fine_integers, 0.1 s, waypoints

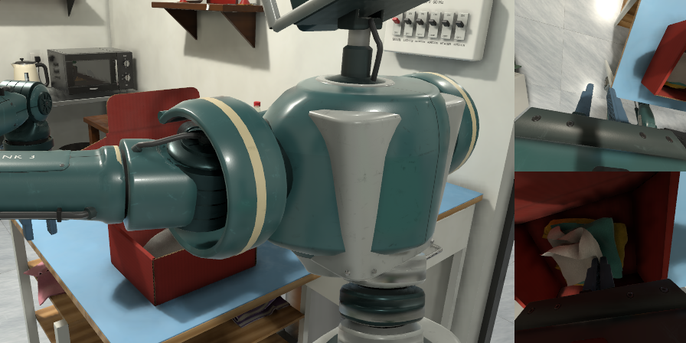R 462 -25 88, 0 0 -100, -2 -100 0, 3. L 386 319 214, 1 0 -100, 1 -100 0, 25. Base. Camera -368 501 570, 72 -61 -33, -64 -77 3
46196,-2543,8810,31381,-322,-65,294,38626,31868,21398,-31372,-80,-149,2546,0,0,0

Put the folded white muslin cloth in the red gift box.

45940,-3631,7310,30631,-316,-95,23,38643,31908,21380,-31393,-95,-143,2546,1,38,0
